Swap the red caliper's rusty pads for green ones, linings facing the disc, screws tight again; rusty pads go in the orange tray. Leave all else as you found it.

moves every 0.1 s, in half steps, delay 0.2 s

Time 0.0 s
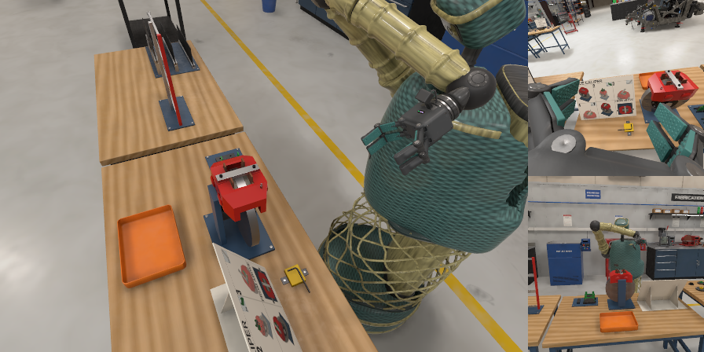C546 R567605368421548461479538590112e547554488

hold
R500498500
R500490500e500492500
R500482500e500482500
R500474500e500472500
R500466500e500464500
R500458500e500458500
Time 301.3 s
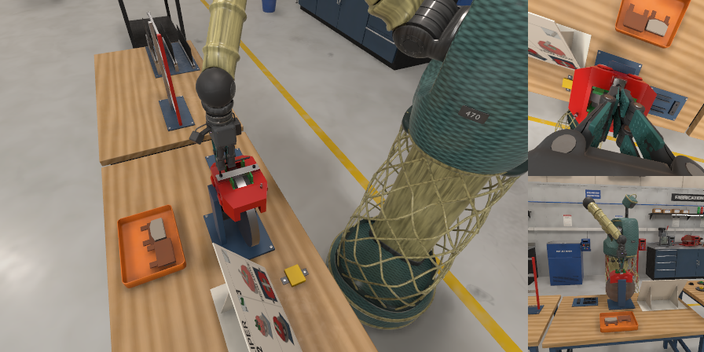C546 R476641399500600500451500587004e503504485

R485500505500398500500
R484500504500398500500
R486500501500400500500
R485498497500398500500
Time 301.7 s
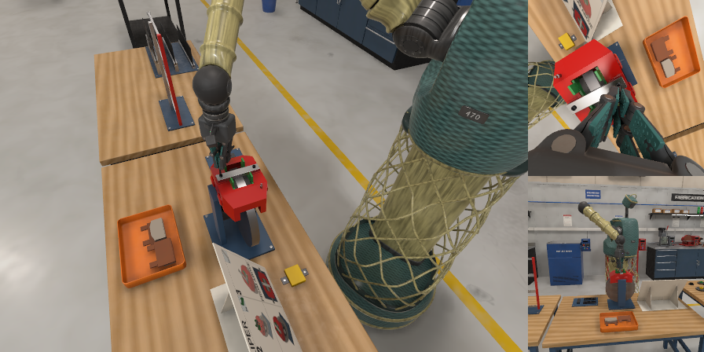C546 R472641401500600500402500519004e500517497

R486500493500398500500
R488500490500398500500e492520502
R489498488500398500500
R491498486500398500500
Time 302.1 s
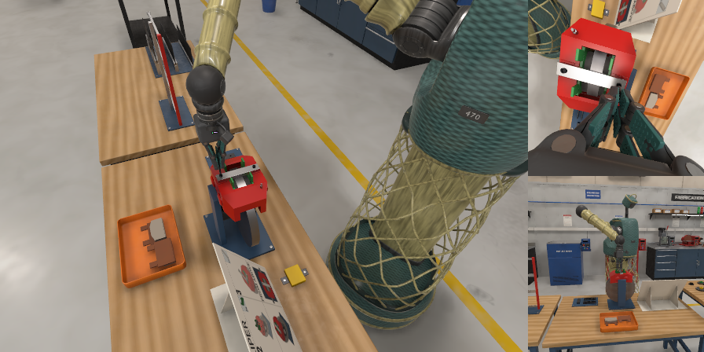C546 R469641400500600500416500447004e498523500

R492498483500396500500
R496500482500394500500
R500500482500394500500
R504500483500394500500
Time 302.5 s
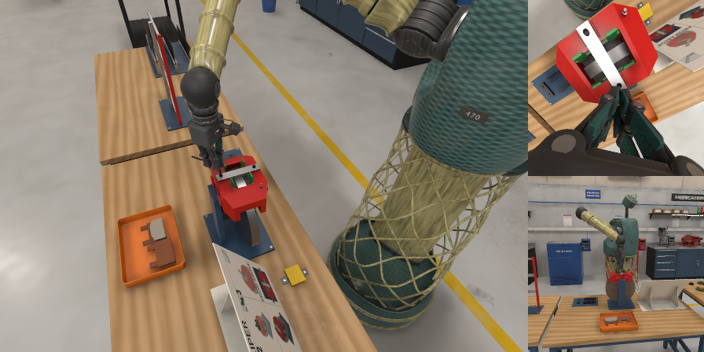C546 R467641398500600500476500403004e496527499

R506498482500396500500
R507500486500416500500
R506502490500444500500
R505502495500472500500
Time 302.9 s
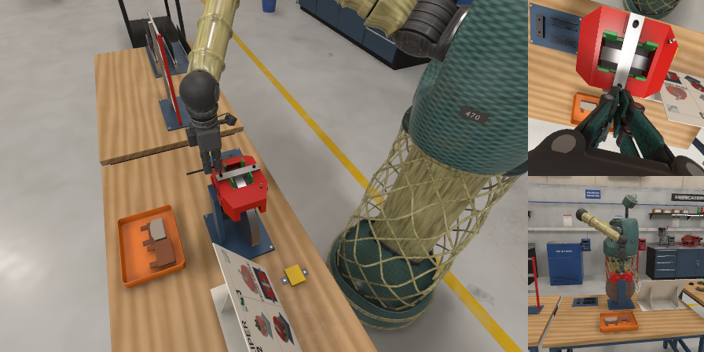C546 R467641394500600500543500410004e494530498

R502502498500490500500
R502500500
hold
hold
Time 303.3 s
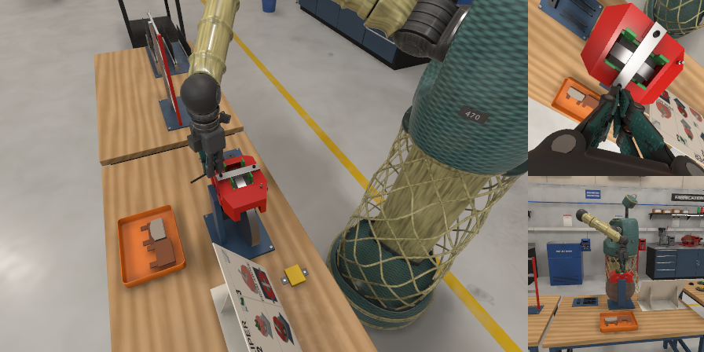C546 R468642393500600500566500424004e494531497

R502500500500500498500
R502502500
R502504500
R502506500
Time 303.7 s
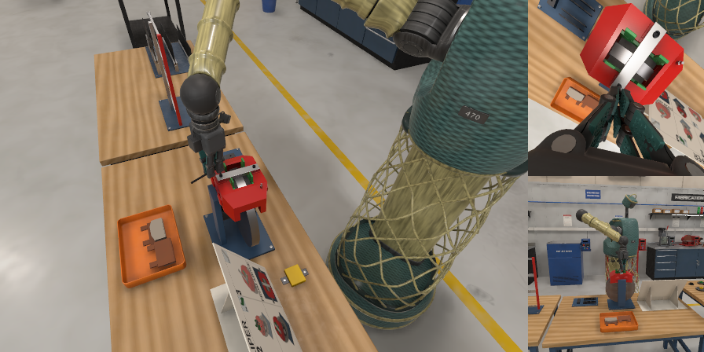C546 R468642393501600500565500424004e494531498

hold
hold
hold
R497498507500544500500
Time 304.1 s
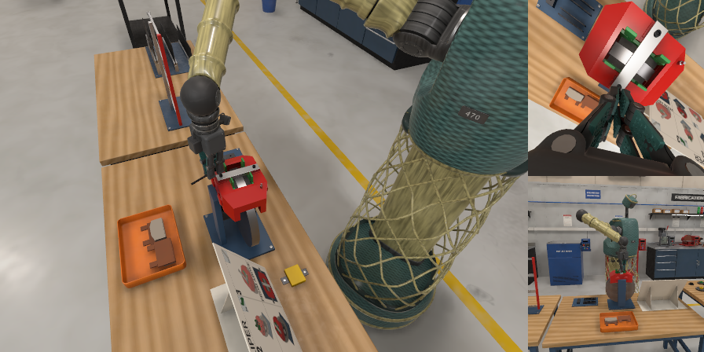C546 R468643393500600500566500424004e494531497

R495498513500590500500
R496498517500606500500
R500498516502604500500e508478500
R504498518504604499500e508476498
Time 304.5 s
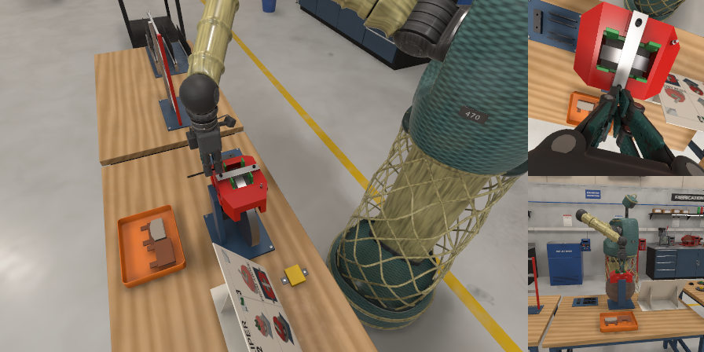C546 R467643395501600499529499404004e494531499

R506498517504604499500e508474498
R510498516502606500500e512462489
R511498514502604500500
R515498511502604500500
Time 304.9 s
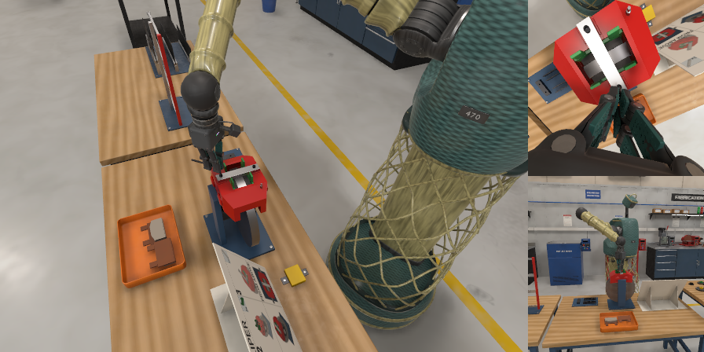C546 R468643399500600499445499417004e497524499

R516498509502604500500
R518498506502604500500
R519498502502604500500
R518498500502604500500e511458467
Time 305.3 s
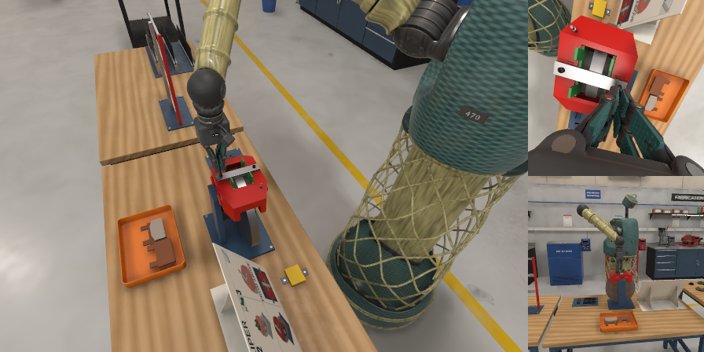C546 R471643401500600499402500479004e499517496

R518498496502604500500e512454460
R517498494502604500500e512454454
R514498491500604500500e513454448
R514498489500606500500e515452441
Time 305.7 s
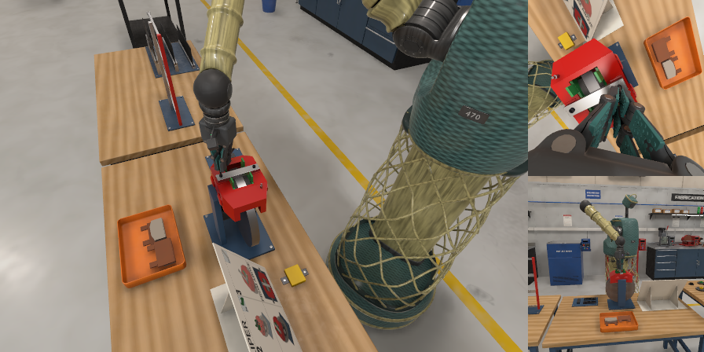C546 R474643400500600500415500553004e502508488

R511498485502608500500e518452432
R507498484502610500500e520452426
R504498483502608500500e521454421
R500500482500610500500e524454415
